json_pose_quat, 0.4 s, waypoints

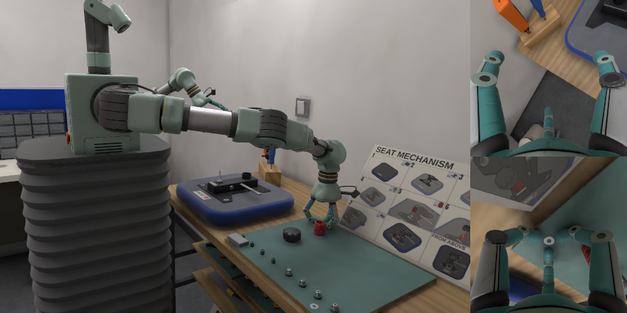R 643 -312 12, 0 0 -100, -93 -36 0, 26, tips 0 -21 133, 18 11 132, -18 11 132. L 535 305 266, 50 -31 -81, -51 -86 1, 142, tips 0 82 147, 71 -41 147, -71 -41 147. Base. Camera -96 -1061 479, 46 85 -24, 88 -47 3
{"right": {"position": [0.643, -0.312, 0.012], "rotation": [0.002, -0.825, 0.565, 0.000], "gripper": 0.026, "thumb": [0.000, -0.021, 0.133], "index": [0.018, 0.011, 0.132], "middle": [-0.018, 0.011, 0.132]}, "left": {"position": [0.535, 0.305, 0.266], "rotation": [0.087, 0.918, -0.247, 0.296], "gripper": 0.142, "thumb": [0.000, 0.082, 0.147], "index": [0.071, -0.041, 0.147], "middle": [-0.071, -0.041, 0.147]}, "base": [0.000, 0.000, 0.000]}

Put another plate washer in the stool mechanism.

{"right": {"position": [0.642, -0.313, 0.011], "rotation": [0.002, -0.824, 0.566, 0.000], "gripper": 0.013, "thumb": [0.000, -0.015, 0.133], "index": [0.012, 0.007, 0.132], "middle": [-0.012, 0.006, 0.132]}, "left": {"position": [0.536, 0.305, 0.266]}}
